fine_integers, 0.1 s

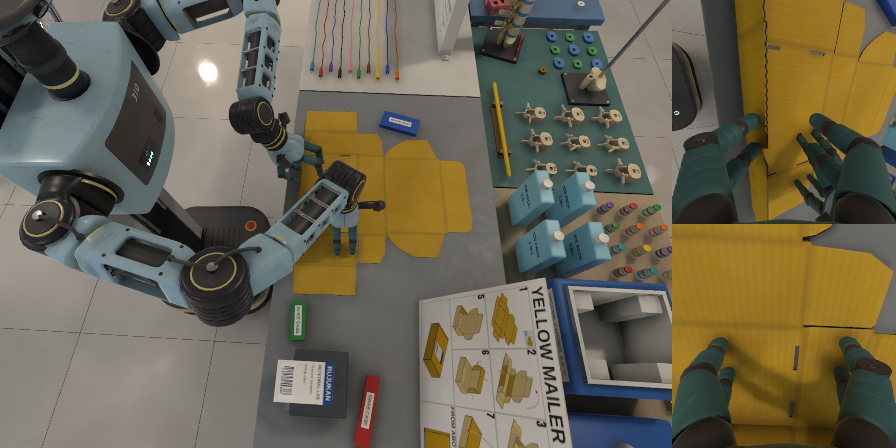R 519 -104 15, 1 0 -100, 2 -100 0, 112, tips 19 -66 131, 19 66 131, -19 66 131, -19 -65 131. L 429 23 78, 43 0 -90, 90 1 43, 50, tips 19 34 131, 19 -32 130, -19 -34 131, -19 34 131. Base. Camera 505 -448 825, -1 40 -92, 100 0 -1
51912,-10442,1512,-31395,-355,-184,11170,1868,-6597,13118,1857,6576,13091,-1857,6591,13132,-1857,-6514,13118,42897,2259,7758,19625,19781,4425,4998,1856,3395,13106,1857,-3223,13033,-1857,-3440,13119,-1857,3355,13096,0,0,0

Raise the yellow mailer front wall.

51692,-10504,1048,-31384,-355,-30,11163,1868,-6688,13122,1857,6633,13048,-1857,6151,13254,-1857,-6097,13277,45917,2217,5807,19572,19737,4490,4591,1856,3418,13064,1857,-2751,12995,-1857,-2933,13027,-1857,3465,13080,-2,-19,0
